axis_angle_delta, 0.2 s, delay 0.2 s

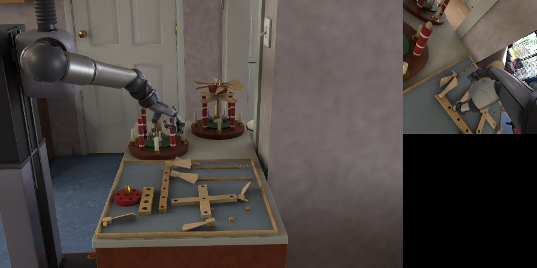R 436 -177 141, -1 -2 -100, 99 14 -2, 62, tips 13 2 105, 20 77 105, 5 77 105, -8 34 55. Base. Camera 503 -1403 598, 3 94 -35, 100 -4 -1

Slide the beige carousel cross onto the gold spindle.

position: 4.5 -9.9 -4.2; rotation: -0.07 -0.05 1.00 18.5; gripper: 6.3; thumb: 0.0 0.0 0.0; index: 0.0 0.0 0.0; middle: 0.1 0.0 0.0; ring: 0.0 0.0 0.0
